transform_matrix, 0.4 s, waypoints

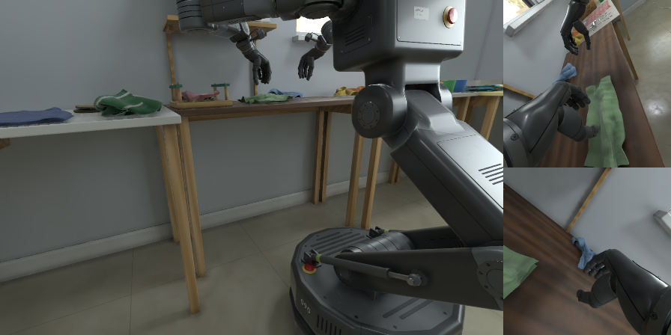R 573 -125 893, 23 2 -97, 97 2 23, 37, tips 15 21 124, 21 73 125, 4 73 125, -13 74 122, -27 75 110. L 545 125 874, 5 -7 -100, -35 93 -8, 47, tips 15 -16 124, 21 -77 125, 4 -78 125, -13 -78 122, -27 -80 109. Base. Camera -452 625 848, 87 -38 -32, -41 -91 -3
right matrix: -0.026 0.974 0.226 0.573 1.000 0.023 0.015 -0.125 0.010 0.227 -0.974 0.893; gripper: 0.037; thumb: 0.015 0.021 0.124; index: 0.021 0.073 0.125; middle: 0.004 0.073 0.125; ring: -0.013 0.074 0.122; little: -0.027 0.075 0.110
left matrix: -0.936 -0.349 0.048 0.545 -0.352 0.933 -0.070 0.125 -0.021 -0.083 -0.996 0.874; gripper: 0.047; thumb: 0.015 -0.016 0.124; index: 0.021 -0.077 0.125; middle: 0.004 -0.078 0.125; ring: -0.013 -0.078 0.122; little: -0.027 -0.080 0.109
base: 0.000 0.000 0.000

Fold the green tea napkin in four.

right matrix: -0.003 0.984 0.177 0.600 1.000 0.001 0.009 -0.171 0.009 0.177 -0.984 0.903; thumb: 0.015 0.020 0.124
left matrix: -0.999 -0.041 0.000 0.564 -0.041 0.999 0.000 0.099 0.000 0.000 -1.000 0.873; index: 0.021 -0.078 0.125; middle: 0.004 -0.077 0.125
